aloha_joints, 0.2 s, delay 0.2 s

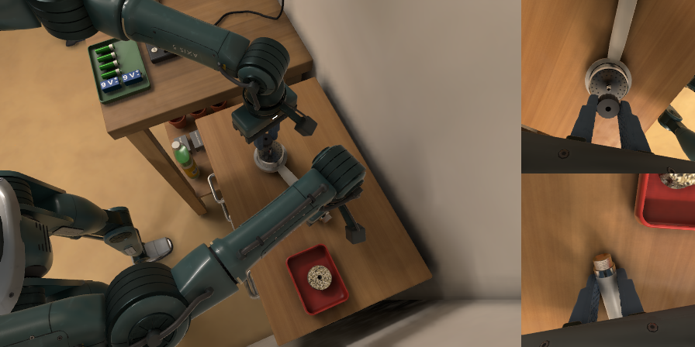R joints 63 8 -45 34 43 -87 -89, 621 -177 15, 0 2 -100, -96 -28 -1, 23. L joints 81 -6 -92 38 -94 83 150, 574 -17 81, -2 0 -100, -96 -27 2, 26. Torso joints 505. Base. Camera 472 -304 636, 11 37 -92, 92 -38 -5
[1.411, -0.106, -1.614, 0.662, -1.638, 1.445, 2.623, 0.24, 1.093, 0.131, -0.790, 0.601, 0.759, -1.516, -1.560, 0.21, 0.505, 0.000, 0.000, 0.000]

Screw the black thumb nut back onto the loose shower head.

[1.389, -0.186, -1.619, 0.527, -1.645, 1.420, 2.571, 0.00, 1.092, 0.133, -0.789, 0.603, 0.760, -1.516, -1.560, 0.00, 0.505, 0.000, 0.000, 0.000]
